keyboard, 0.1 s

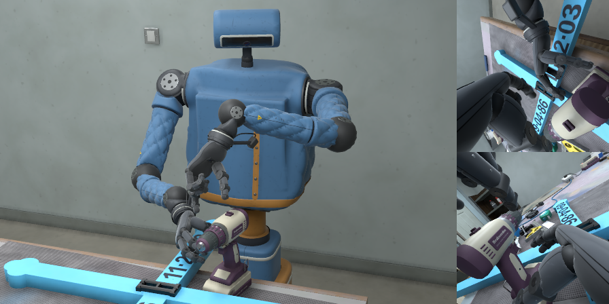R -54 756 1393, 80 31 -51, -54 0 -84, 92, tips 17 -8 123, 28 100 125, 6 101 125, -13 40 67. L -61 624 1375, 8 63 -77, 83 -47 -30, 50, tips 17 -1 124, 28 -91 125, 6 -44 75, -13 -41 67. Camera 858, -1 34 94, 100 2 0

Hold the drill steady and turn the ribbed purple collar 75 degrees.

R> d11 f4 s8 x19 thumb 0 3 0 index 0 -4 0 middle 0 -4 0 L> d1 f6 s7 x6 index 0 2 0
